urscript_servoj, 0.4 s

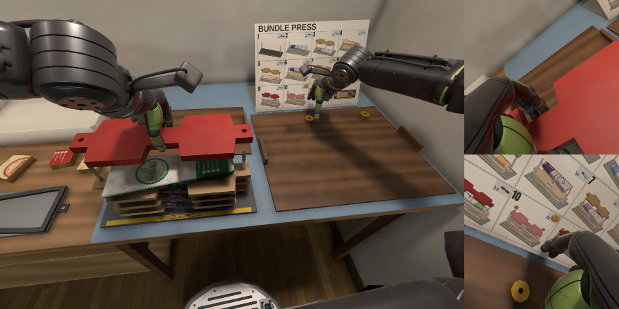R joints 105 54 -118 78 74 -50 51, 619 -399 75, 0 0 -100, 95 -30 0, 96, tips 15 -12 123, 23 105 124, 6 106 126, -10 40 66, -22 40 60. L joints 131 34 -109 125 81 -70 89, 419 71 208, 2 -2 -100, -100 8 -2, 40, tips 15 -16 124, 24 -70 125, 7 -71 125, -10 -42 56, -22 -42 51. Torso joints 308. Base. Head -10 49. Camera 99 -15 494, 64 -12 -76, -18 -98 0
servoj([1.8399, 0.9363, -2.0540, 1.3552, 1.2871, -0.8742, 0.8938]) # right
rq_move(0) # right
set_thumb([0.015, -0.012, 0.123]) # right
set_index([0.023, 0.105, 0.124]) # right
set_middle([0.006, 0.106, 0.126]) # right
set_ring([-0.010, 0.040, 0.066]) # right
set_little([-0.022, 0.040, 0.060]) # right
servoj([2.2881, 0.5890, -1.9108, 2.1856, 1.4160, -1.2302, 1.5586]) # left
rq_move(149) # left
set_thumb([0.015, -0.016, 0.124]) # left
set_index([0.024, -0.070, 0.125]) # left
set_middle([0.007, -0.071, 0.125]) # left
set_ring([-0.010, -0.042, 0.056]) # left
set_little([-0.022, -0.042, 0.051]) # left
set_torso([0.308])
set_base([0.000, 0.000, 0.0000])
set_head([-0.1795, 0.8586])

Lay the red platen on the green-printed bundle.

servoj([1.8391, 0.9357, -2.0541, 1.3539, 1.2872, -0.8735, 0.8934]) # right
set_thumb([0.015, -0.013, 0.123]) # right
set_index([0.023, 0.106, 0.125]) # right
set_middle([0.006, 0.107, 0.126]) # right
set_ring([-0.010, 0.041, 0.065]) # right
servoj([2.2879, 0.5977, -1.9114, 2.2865, 1.3887, -1.2519, 1.6574]) # left
rq_move(188) # left
set_thumb([0.018, -0.049, 0.115]) # left
set_index([0.022, -0.052, 0.120]) # left
set_middle([0.006, -0.054, 0.119]) # left
set_ring([-0.011, -0.043, 0.055]) # left
set_little([-0.021, -0.041, 0.052]) # left
set_base([0.000, 0.000, -0.0002])
